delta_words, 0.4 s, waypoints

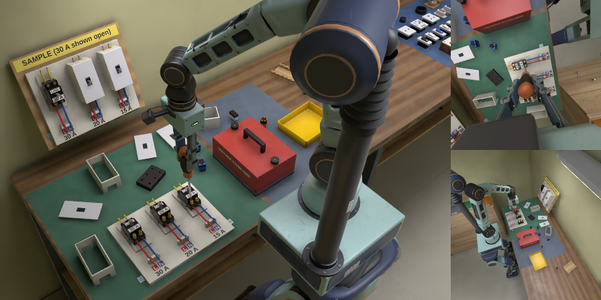R -92 894 850, 0 100 0, 61 0 -79, 32. Base. Camera 1920, 0 71 70, 100 -1 0

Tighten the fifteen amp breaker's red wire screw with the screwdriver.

R right 3 near 3 ccw 54 close 32
